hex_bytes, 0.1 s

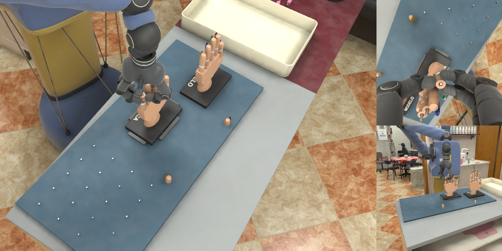R -76 910 635, -5 100 4, -99 -6 15, 5, tips 0 -16 158, 15 10 160, -15 13 160. Camera 1101, 5 85 52, 100 -6 0

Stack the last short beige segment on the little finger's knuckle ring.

7FA7FC827800800800FFF8007F080780080080080081E816
